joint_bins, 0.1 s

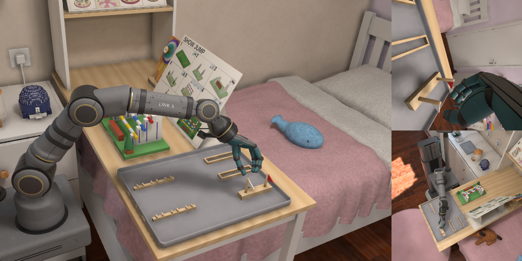R joints 23 29 2 71 -27 36 -13, 591 -265 101, -4 -56 -83, 100 -7 0, 22, tips 13 22 104, 20 57 105, 5 57 105. Torso joints 348. Base. Camera -56 -993 796, 46 73 -52, 87 -49 7

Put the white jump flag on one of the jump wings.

129 130 127 131 127 123 129 63 128 129 128 128 128 128 128 128 128 128 128 128 128
